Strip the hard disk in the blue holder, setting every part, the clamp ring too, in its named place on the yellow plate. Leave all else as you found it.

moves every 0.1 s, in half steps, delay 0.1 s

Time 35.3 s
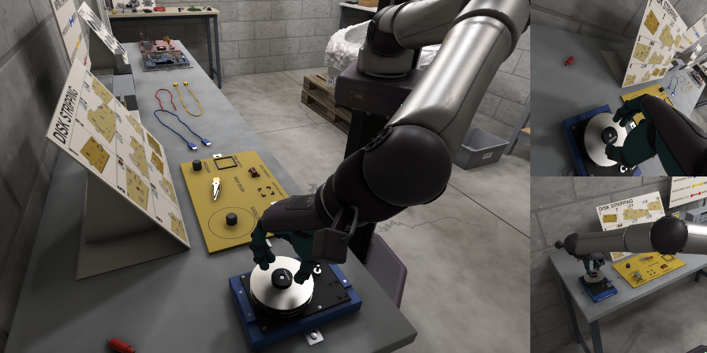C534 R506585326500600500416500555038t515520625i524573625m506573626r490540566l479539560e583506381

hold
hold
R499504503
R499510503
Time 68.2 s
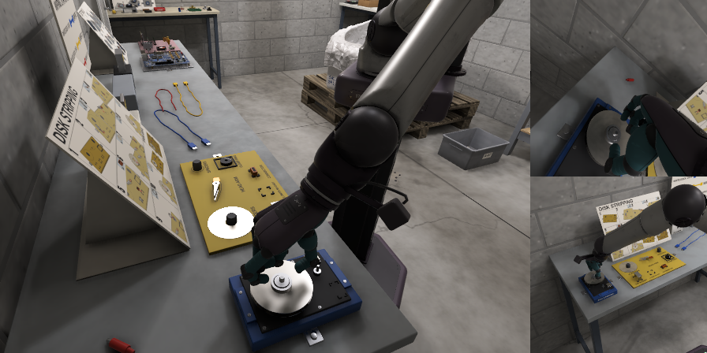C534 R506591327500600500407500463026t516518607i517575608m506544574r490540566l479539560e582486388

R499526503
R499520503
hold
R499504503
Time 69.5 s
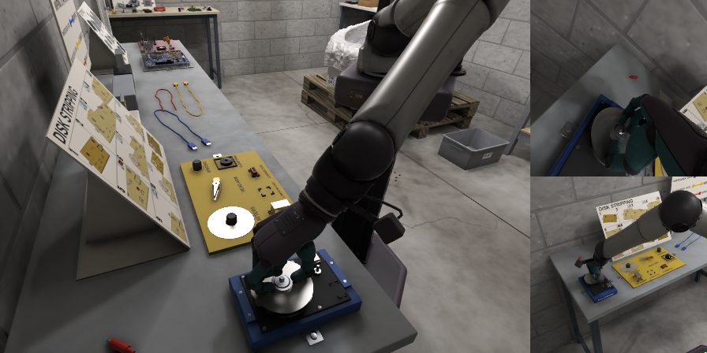C534 R506596326500600500407500463017t517524607i518567607m506544574r490540566l479539560e582490387

Rm500500497r500500497l501500497
Rt500504499i500496499m500500497r500500497
Rm500500497r500500497l501501497
Rm500500497r500500497
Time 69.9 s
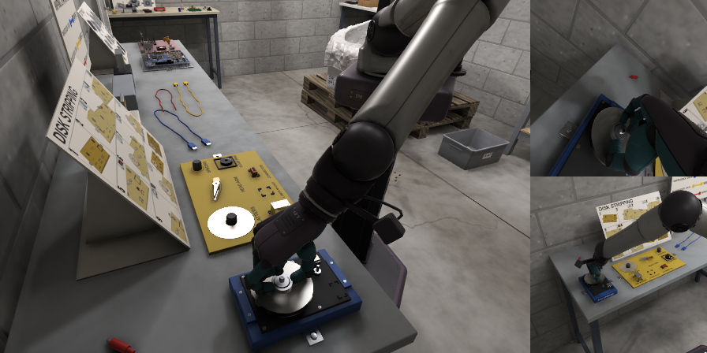C534 R506596326500600500407500463016t517525606i517567607m506544571r490540564l479539557e582490387

Rm500500497r500500497l500500498
Rm500500497r500500497l500500498
R499498503
R499492503i501495499m500500497r500501498l500501498
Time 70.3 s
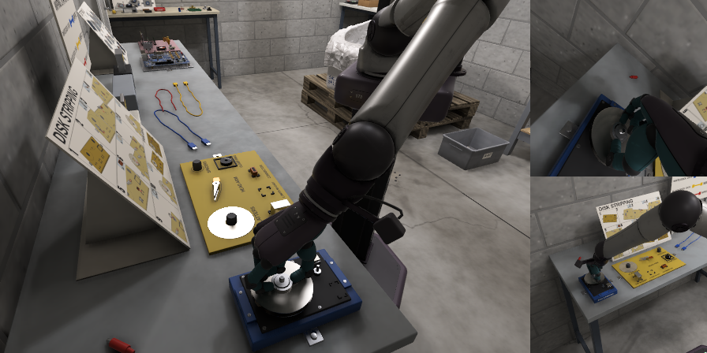C534 R506596326500600500407500463015t517525606i517567607m506544568r490540560l479540554e582490387

R497482503
R498470505
R493464514m500501499r500501499l500501499
R484464533
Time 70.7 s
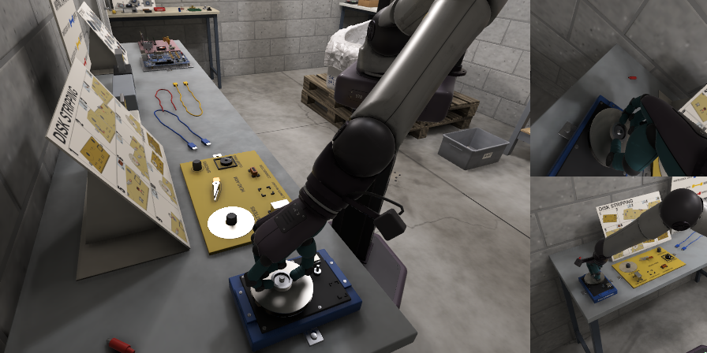C534 R506595326500600500407500463015t517525607i518567608m506544565r490541558l478541553e582488387

R471472558
R458482584
R449490600
R442496612
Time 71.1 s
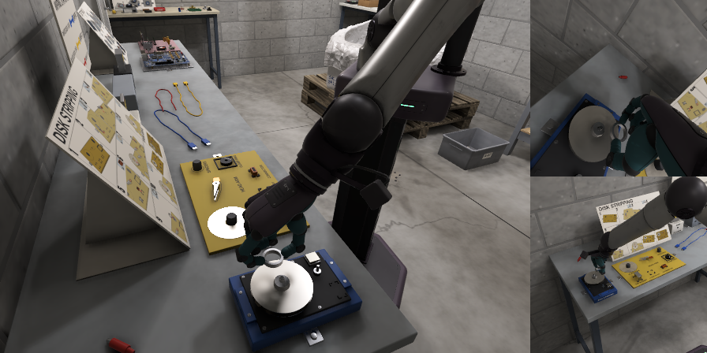C534 R503589333500600500407500463016t517525607i518567608m506545564r490541557l478541552e579481391

R440498619
R437498623
R438498625
R438498625
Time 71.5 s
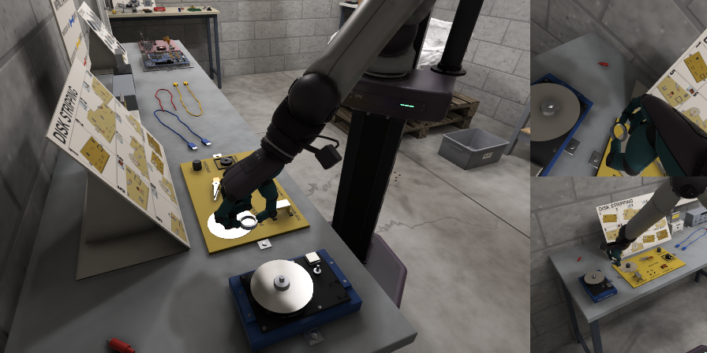C534 R492588352500600500407500463016t517525607i518567608m506545564r490541557l478541552e569473398

R438498625
R437498623
R437500623
R437500623
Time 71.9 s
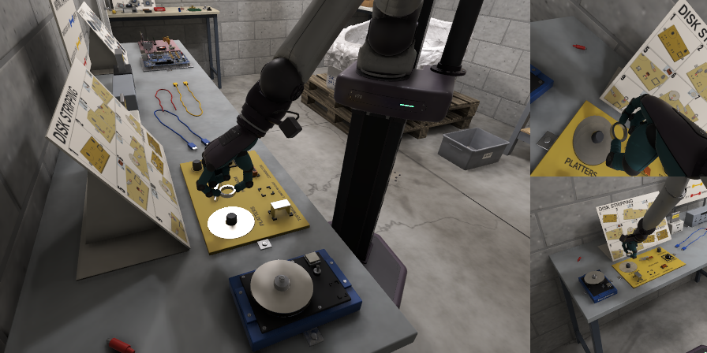C534 R481588373500600500407500463016t517525607i518567608m506545564r490541557l478541552e554466409

R437500623
R437502623
R438508620
R441514617
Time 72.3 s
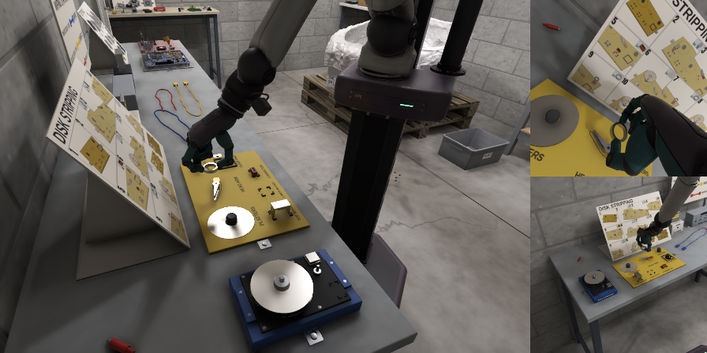C534 R470588394500600500407500463016t517525607i518567608m506545564r490541557l478541552e538462424

R448522607
R457532588
R469538565498500501500e447528544
R481540541e460530517
